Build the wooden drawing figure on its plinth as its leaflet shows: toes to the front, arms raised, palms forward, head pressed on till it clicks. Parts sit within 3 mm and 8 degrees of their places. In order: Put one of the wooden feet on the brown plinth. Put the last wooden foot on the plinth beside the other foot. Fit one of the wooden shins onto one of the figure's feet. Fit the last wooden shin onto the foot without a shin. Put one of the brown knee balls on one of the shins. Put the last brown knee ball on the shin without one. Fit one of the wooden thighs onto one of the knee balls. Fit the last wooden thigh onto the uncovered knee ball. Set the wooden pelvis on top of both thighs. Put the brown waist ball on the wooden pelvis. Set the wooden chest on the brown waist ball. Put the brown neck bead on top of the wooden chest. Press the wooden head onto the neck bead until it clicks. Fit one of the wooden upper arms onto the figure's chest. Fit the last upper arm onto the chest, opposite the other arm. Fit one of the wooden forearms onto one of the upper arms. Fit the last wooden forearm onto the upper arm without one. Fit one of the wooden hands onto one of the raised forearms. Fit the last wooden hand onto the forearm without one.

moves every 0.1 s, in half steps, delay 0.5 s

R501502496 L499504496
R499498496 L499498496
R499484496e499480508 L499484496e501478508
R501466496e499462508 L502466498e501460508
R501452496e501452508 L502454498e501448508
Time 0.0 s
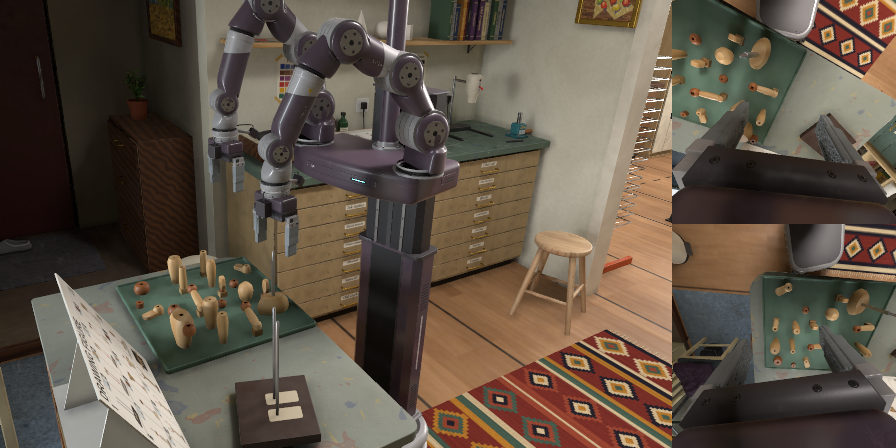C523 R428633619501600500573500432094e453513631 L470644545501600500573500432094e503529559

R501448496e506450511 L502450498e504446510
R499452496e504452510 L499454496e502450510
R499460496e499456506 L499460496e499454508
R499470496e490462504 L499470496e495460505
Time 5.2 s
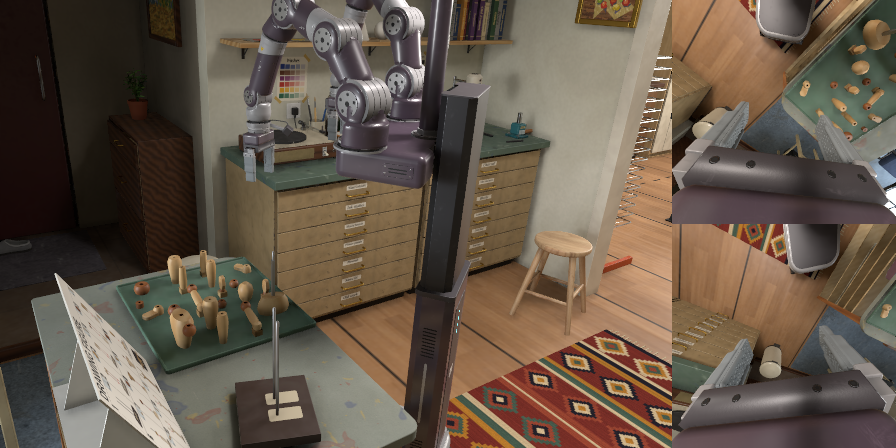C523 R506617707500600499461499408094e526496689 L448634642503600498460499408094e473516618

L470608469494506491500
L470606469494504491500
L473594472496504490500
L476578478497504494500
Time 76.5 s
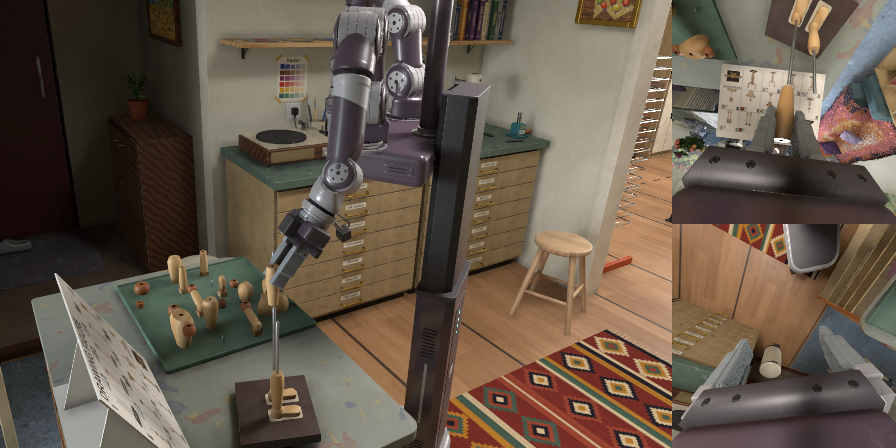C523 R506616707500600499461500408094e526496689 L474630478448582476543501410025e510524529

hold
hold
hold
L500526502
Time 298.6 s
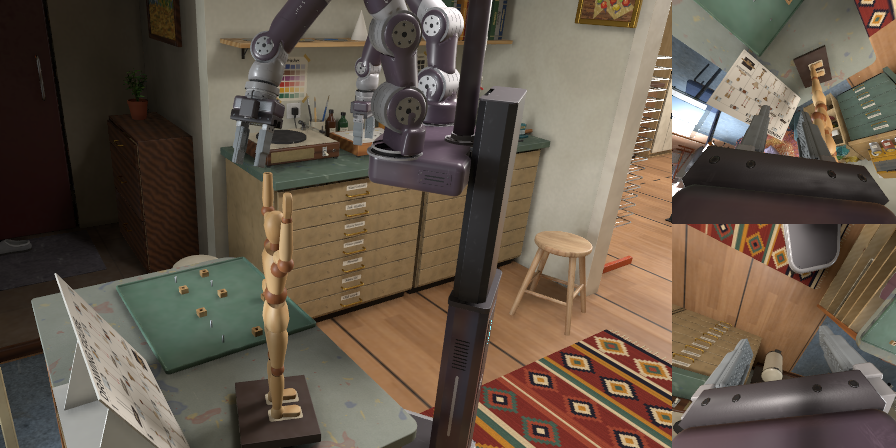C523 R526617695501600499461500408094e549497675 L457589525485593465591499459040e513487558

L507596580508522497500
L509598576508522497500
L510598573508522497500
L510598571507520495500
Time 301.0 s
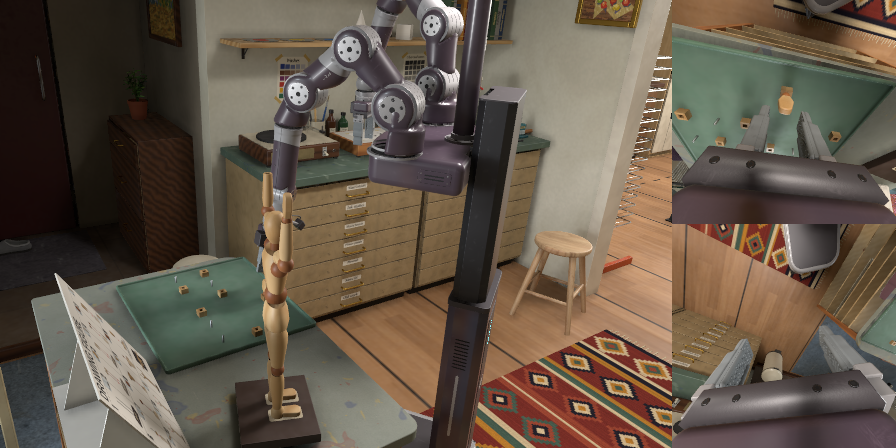C523 R526617695500600499461499408094e549497675 L459683584483598488555499416040e483560585

L502502498
L501502496
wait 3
L500520498
L499538496500498500500
L501546496
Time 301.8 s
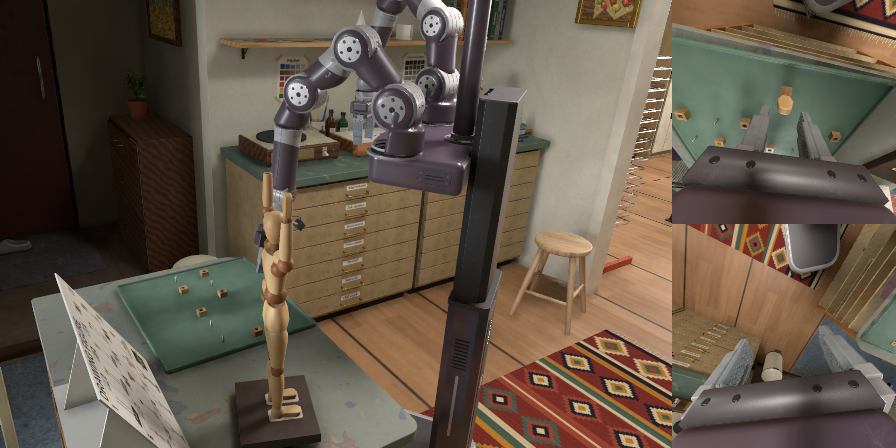C523 R526617695501600499461499408094e549497675 L459683583483598488555499416040e484560585

L500542498
L502534498
L502524498
L502514500
hold
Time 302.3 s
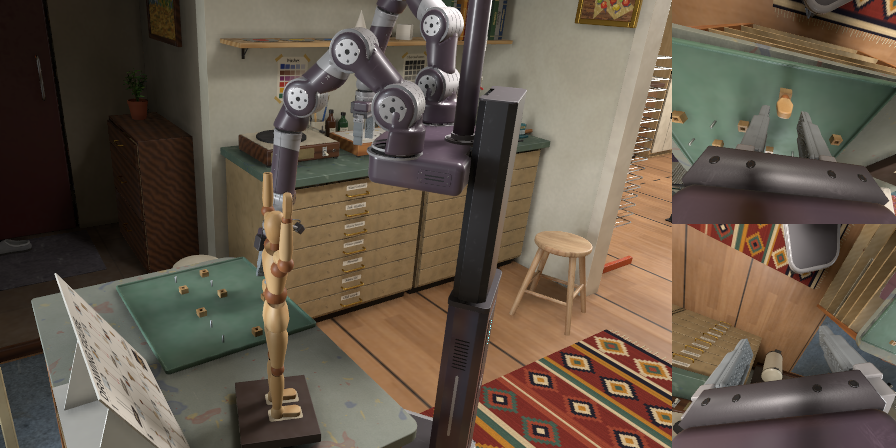C523 R526617695500600499461499408094e549497675 L459687583484598488555499417040e483564585

hold
L500500500502500500479
hold
hold
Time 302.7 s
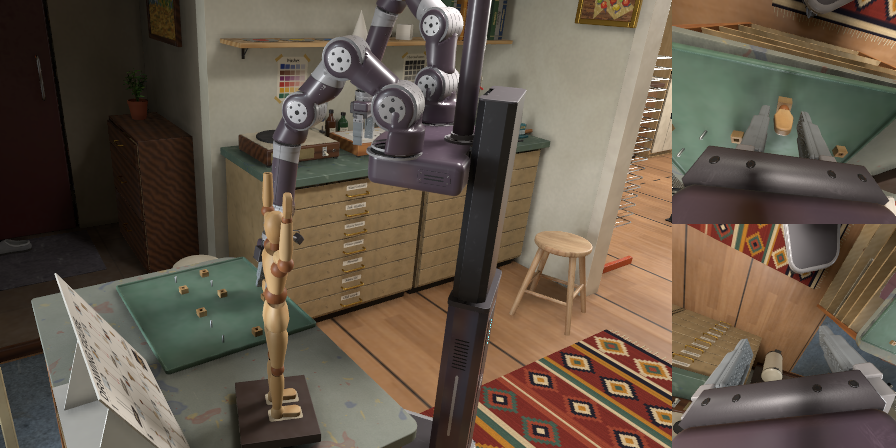C523 R526617695500600499461499408094e549497675 L459694583484598488556499417040e483571584

hold
hold
L502494500
L502484500
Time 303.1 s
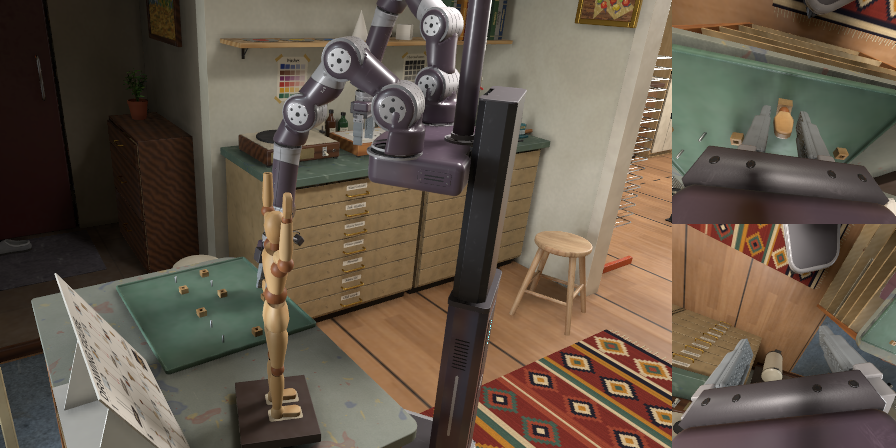C523 R526617695500600499461499408094e549497675 L459695583484598488556499417025e483571584

L502472498
L502466498
L502464500
L502470500
L502480498
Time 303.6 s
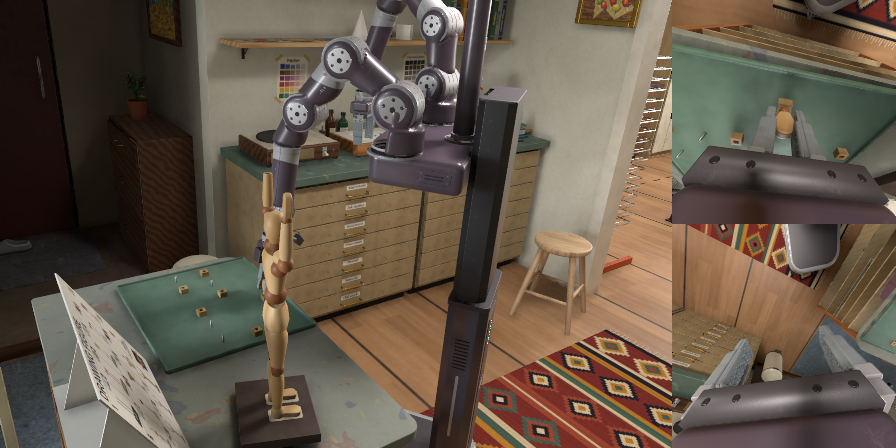C523 R526617695501600499461499408094e549497675 L459694583484598489556499417025e483571584

L502492498
hold
hold
hold
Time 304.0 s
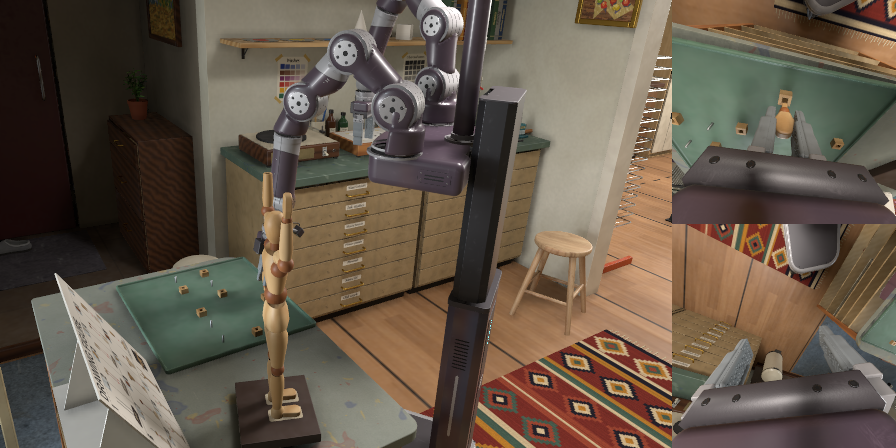C523 R526617695501600499461499408094e549497675 L459687583484598489556500417025e484564584

hold
L502474500
L502444498
L501416496498500500500
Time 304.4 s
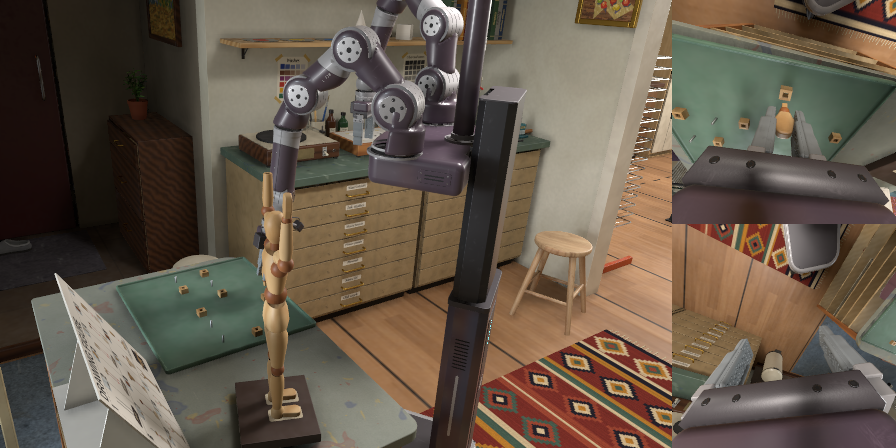C523 R526617695501600499461499408094e549497675 L458684583484598489556500417025e483561584

L500400490496502499500
L497392480491504495500
L495392468488504490500
L492396455484506487500
L490400441477510486500
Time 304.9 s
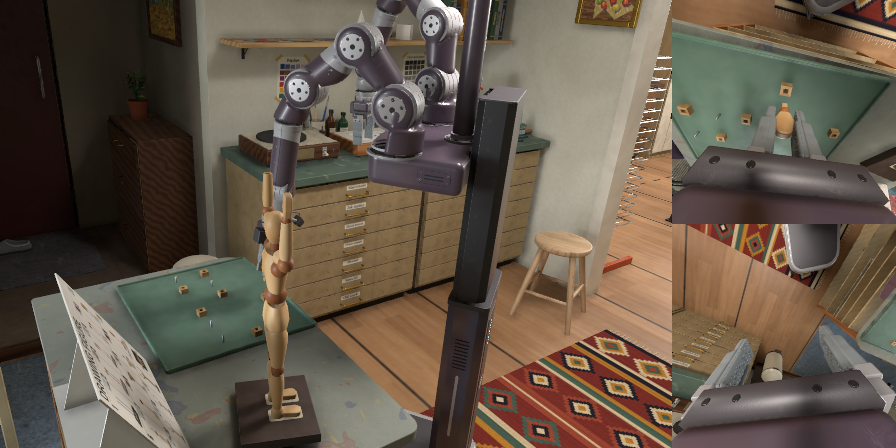C523 R526617695501600499461500408094e549497675 L459679583484598489556500417025e484555584

L491404433475510486500
L494406430477508486500
L496406428480508487500
L498406427480506489500
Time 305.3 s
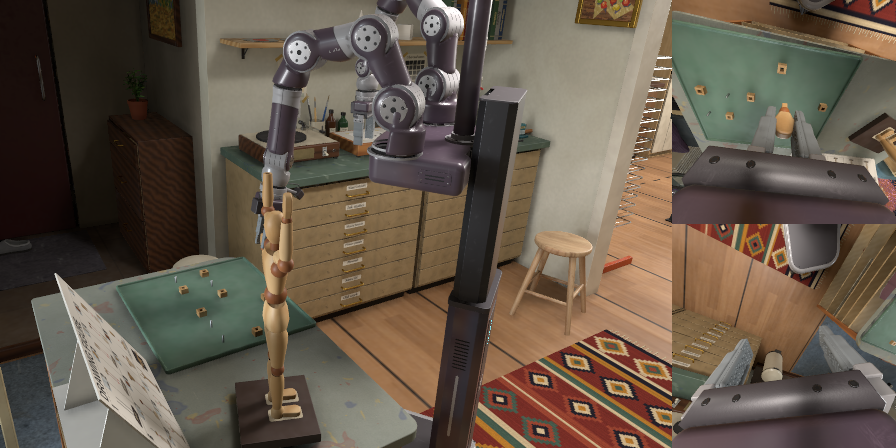C523 R527617695500600499461499408094e549497675 L458657579485598485553495416025e482534583

L497406425483502493500
L497408425487500496500
L499408425492498501500
L505410422495496505500
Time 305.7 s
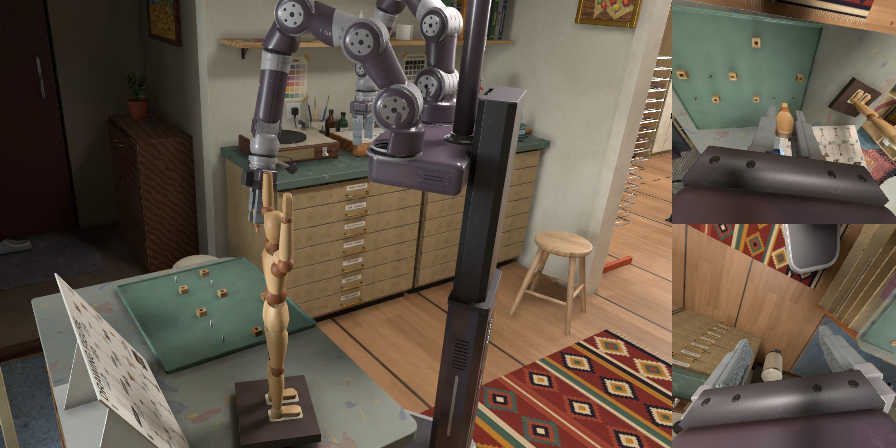C523 R526617695501600499461499408094e549497675 L455636567493596472546478414025e479515579

L509414419499496506500
L513416419503498508500
L518420418508500509500
L524424417510502510500
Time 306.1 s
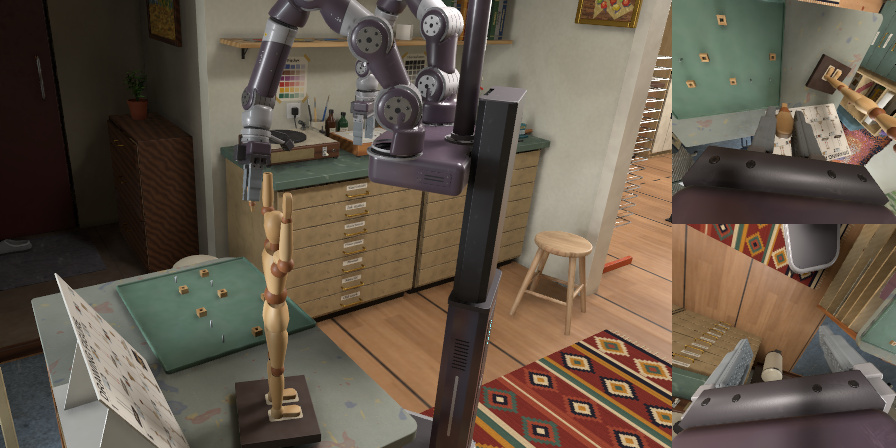C523 R526617695500600499461499408094e549497675 L454616552497592462542467416025e488502570

L530428416512508510500
L535432417514514508500
L541436416515522504500
L545442419514528500500
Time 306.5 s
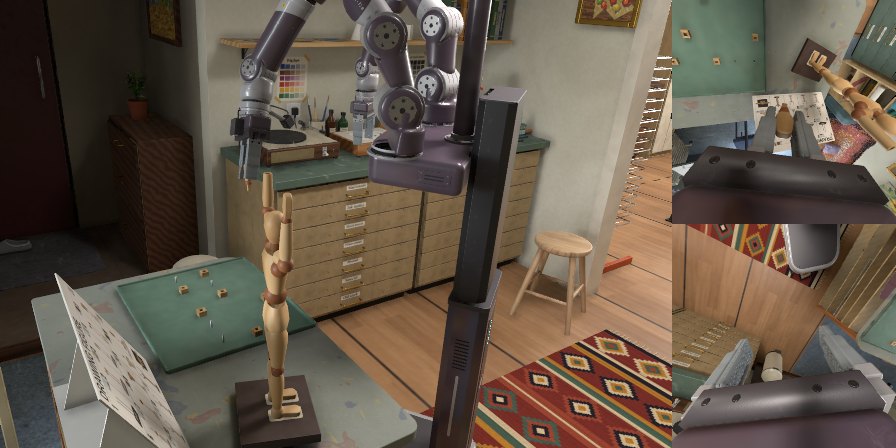C523 R526617695501600499461499408094e549497675 L455598536493592462545469416025e502491562

L545456430512528500500
L537472443508524499500
L524494463504516499500
L511508484
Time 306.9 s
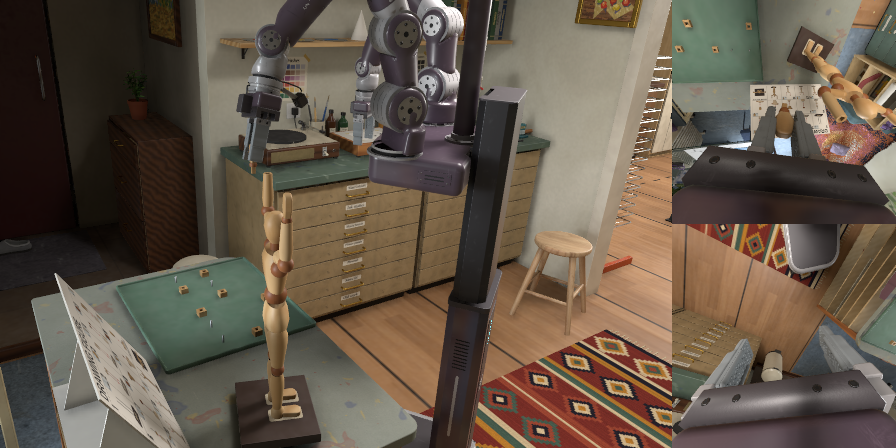C523 R526617695500600499461499408094e549497675 L461583519485595473542481411025e519485557

L503514495500502500500
L502510500
L502508500
hold
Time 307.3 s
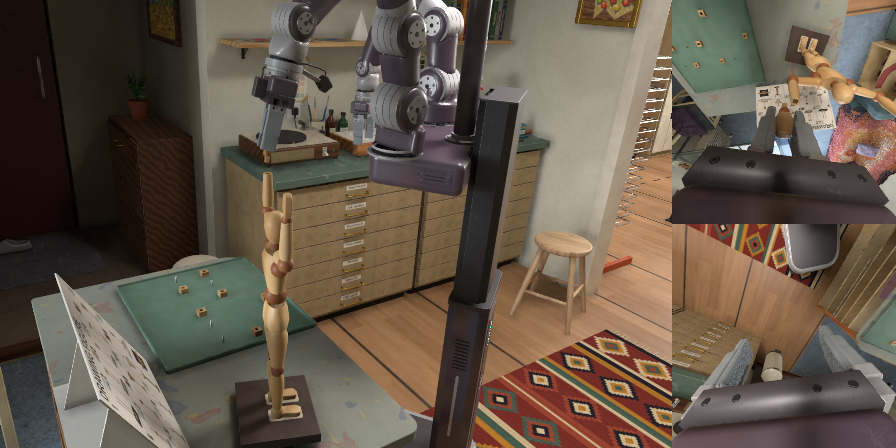C523 R527617695500600499461499408094e549497675 L468574506480597485527490404025e525484554

hold
L502502500
hold
hold
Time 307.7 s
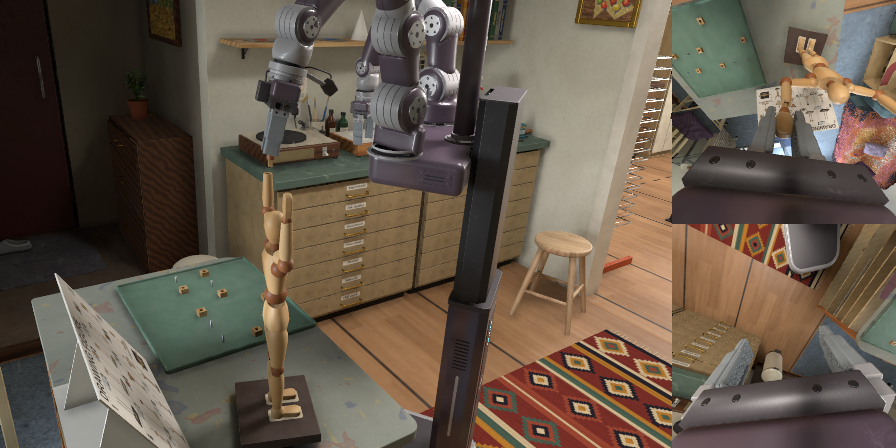C523 R526617695500600499461500408094e549497675 L470575503480597487521491403025e524484552

hold
hold
hold
L502502502
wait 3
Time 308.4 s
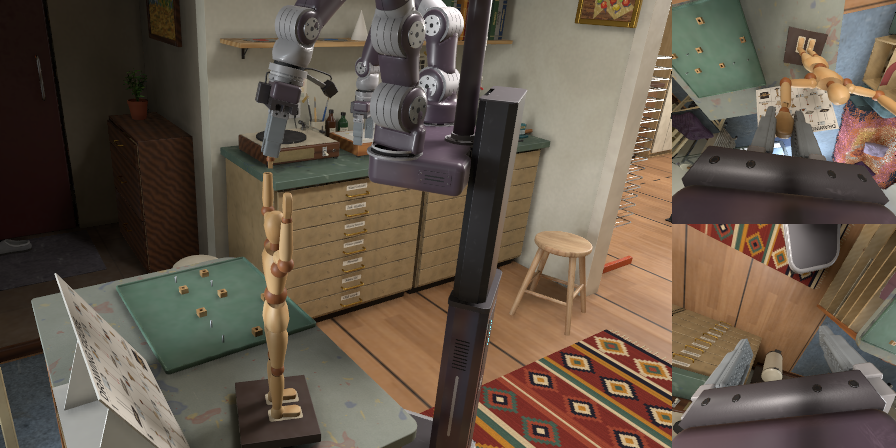C523 R526617695500600499461500408094e549497675 L470576503480597487521491403025e524484552

L500504498502500498500
L497506496
L495508495504500497500
L495508495504500497500
L497510496502500498500
L500510498
L500512500
L502512500
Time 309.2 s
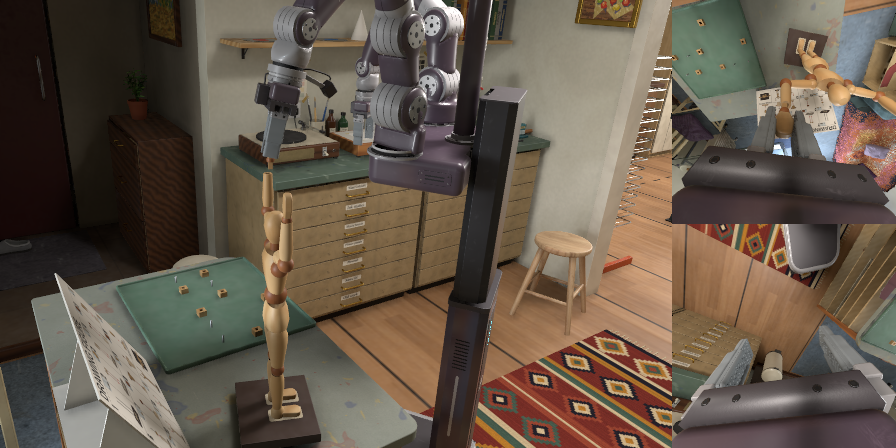C523 R527617695500600499461500408094e549497675 L470576502481597488521492403025e523485551

L502512500
L502512500
L502514500
L502512502
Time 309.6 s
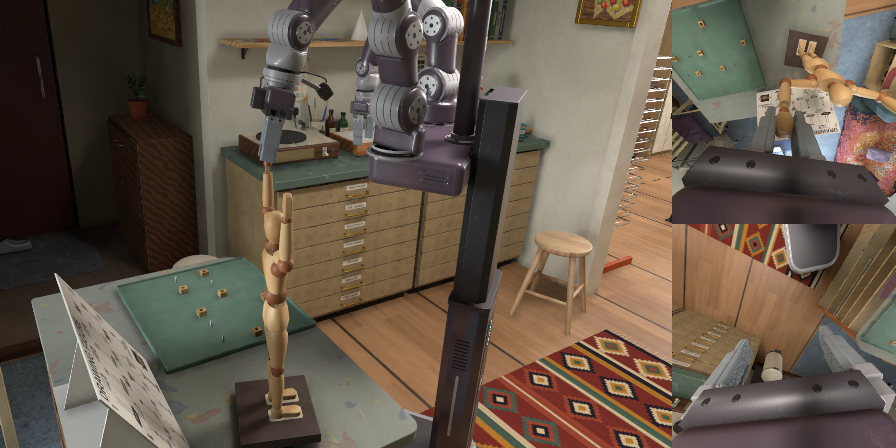C523 R526617695500600499461500408094e549497675 L469578501483598489521493403025e521485549

L502508502
hold
hold
L502502500500500500510
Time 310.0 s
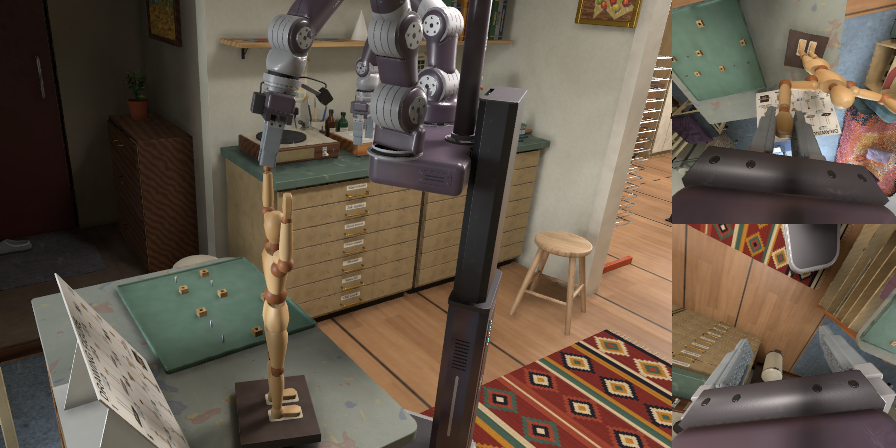C523 R526617695500600499461500408094e549497675 L469580501483598489521493403025e520486548

L502502500500500500508
hold
hold
hold
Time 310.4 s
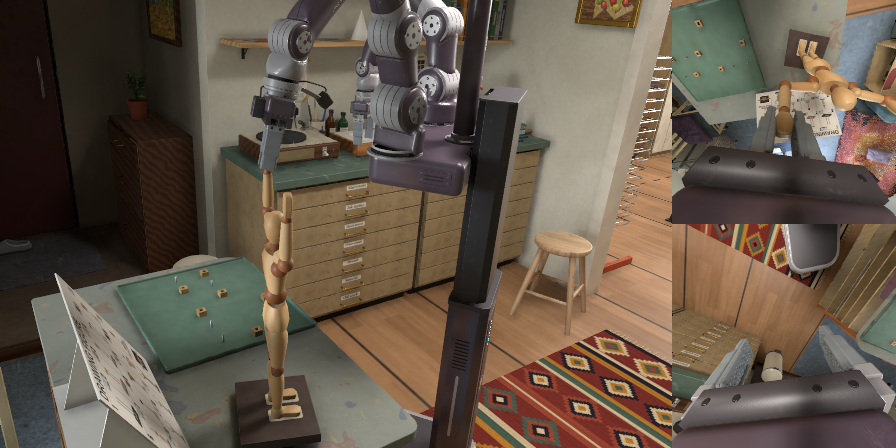C523 R526617695500600499461500408094e549497675 L469582501483598489521493403025e519486548

hold
hold
hold
L525496506
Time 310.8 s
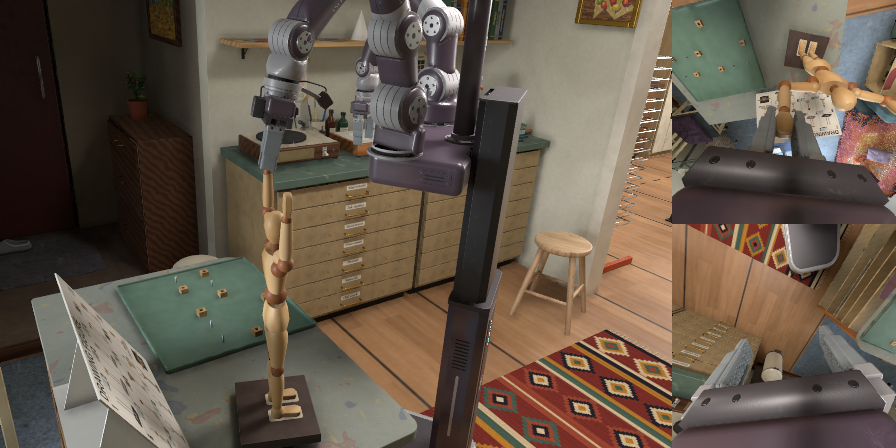C523 R526617695500600499461500408094e549497675 L469582501483598489521493403031e519486548

L551492514
L569488527
L578486543500500500540
L575486568500500500540
L567490586500500500530
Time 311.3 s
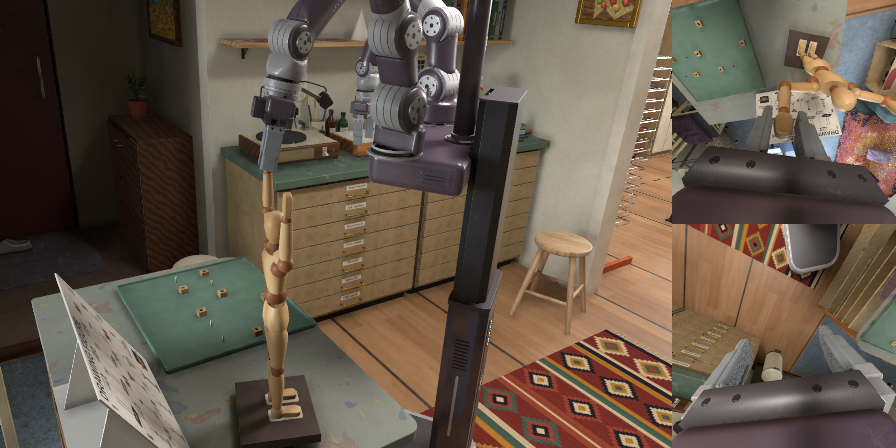C523 R526617695500600499461500408094e549497675 L469582501483598489521493403033e519486548

L557492586
L547494571502500498500
L532498547
L518500525
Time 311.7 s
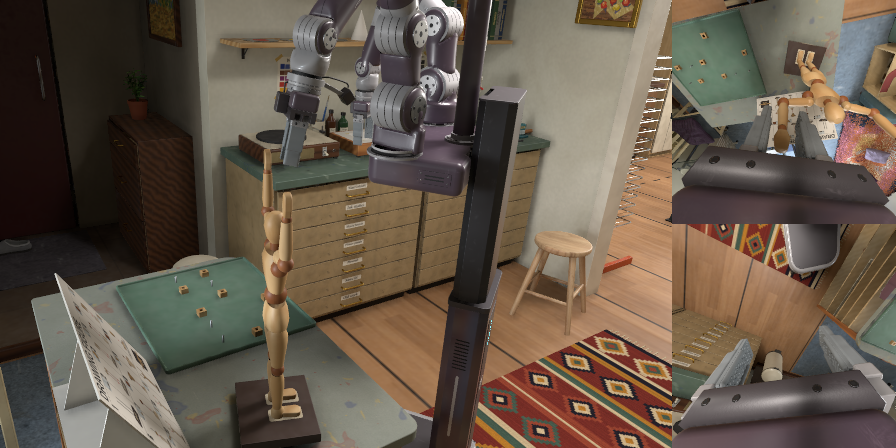C523 R526616695501600499461500408094e549497675 L481579506482598489521493403050e529483556

L510502512
L505502507
L503502506
L503502504
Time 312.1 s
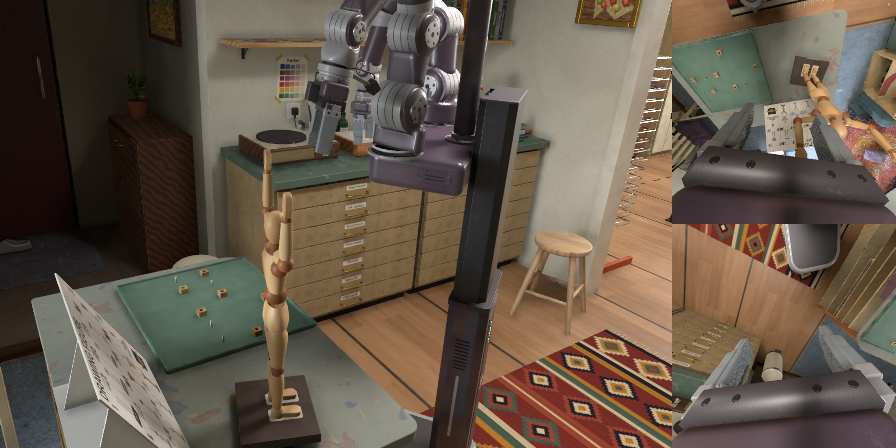C523 R527617696500600499461500408094e549497675 L493577523482598488521492403080e543483572

hold
hold
L502502500
hold
